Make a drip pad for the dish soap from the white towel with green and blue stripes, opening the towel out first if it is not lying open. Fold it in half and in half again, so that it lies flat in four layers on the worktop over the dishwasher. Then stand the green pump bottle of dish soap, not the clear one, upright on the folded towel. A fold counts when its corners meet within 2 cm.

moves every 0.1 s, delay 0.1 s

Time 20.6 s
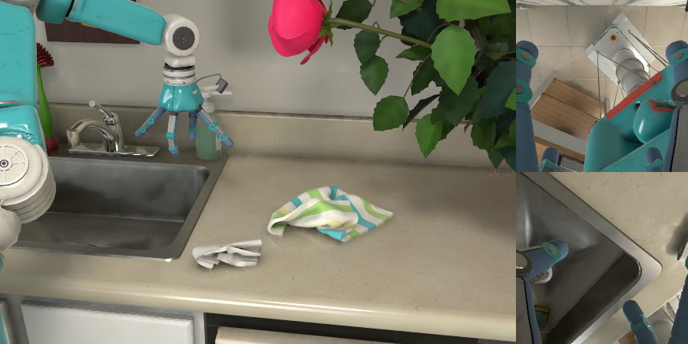C525 R469607501500600500483499401061t500458623i596500609m500532624r404500609e412527467 L339562422501600501580499560126t500573623i573500623m500427623r427500623e292513366

R508506501t500512500m500492500
Rt500512500m500494500
Rt500513500m500496500
Rt500503499m500493498
Rt500510496i498500502m500482492r502500502
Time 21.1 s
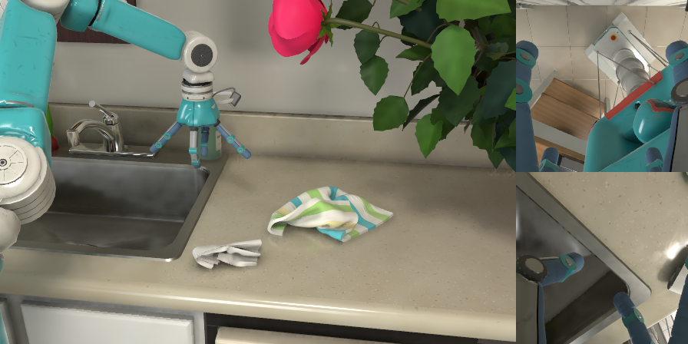C525 R471609502500600500486500401036t500474623i596500609m500523624r404500609e414528468 L339562422500600501580499560126t500573623i573500623m500427623r427500623e292513366

R501498499t500502499i500500499m500497499r500500499
R501497499t500509497i499500501m500491496r501500501
Rt500498502i501500499m500509504r499500499
Rt500500501m500502501
Rt500498502m500508503
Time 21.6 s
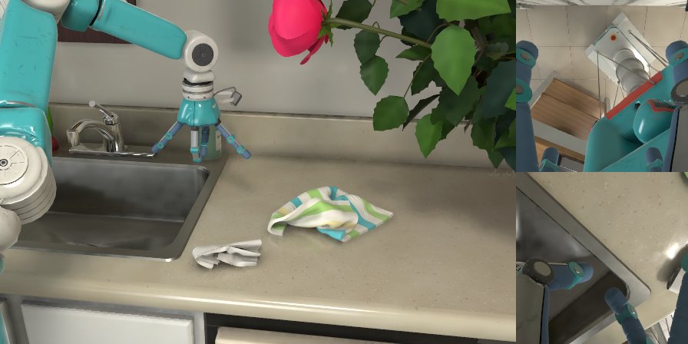C525 R472608502500600500486500401023t500479622i594500610m500515621r406500610e414527468 L339562422500600501580499560126t500573623i573500623m500427623r427500623e292513366

Ri502500498r498500498
Re496504503
R501499499e488514510
Ri503500497r497500497e483524515
R501500499e483529516
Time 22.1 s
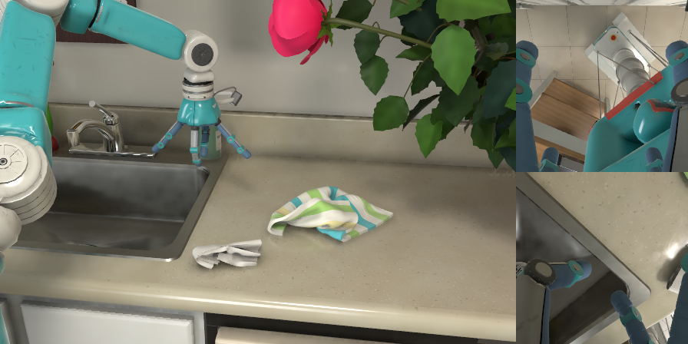C525 R472608502500600500486500401029t500478623i594500611m500521623r406500610e410533472 L339562422500600501580499560126t500573623i573500623m500427623r427500623e292512366

Re484532516
Ri502500498r498500498e487533516
R501499498e489535515
Re492535513
R501499499500501500500e494537512 L500499500
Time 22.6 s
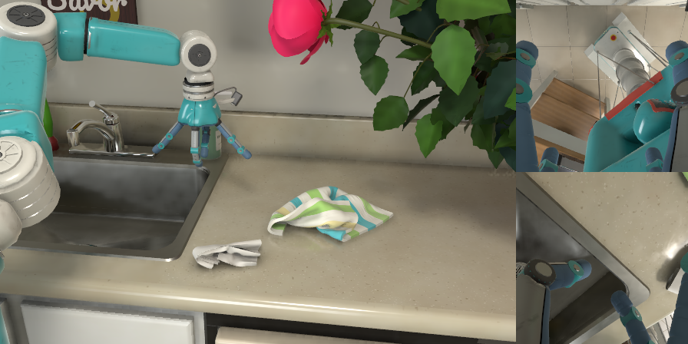C525 R472609502500600500487500401029t500478623i594500611m500521623r406500611e403551480 L339562422500600501580499560126t500573623i573500623m500427623r427500623e292513366

Re498533510
hold
R501498499
hold
hold
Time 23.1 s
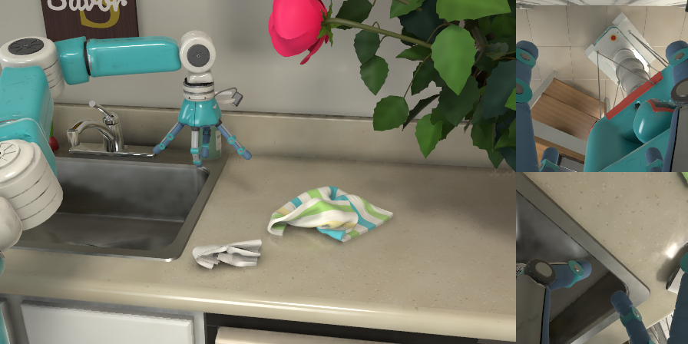C525 R472608502500600500486500401029t500478623i594500611m500521623r406500611e402559482 L339562422500600501580499560126t500573623i573500623m500427623r427500623e292513366

hold
R521505498500495500500
R542511495500490500500
R551514494500488500500
R550512494501488500500
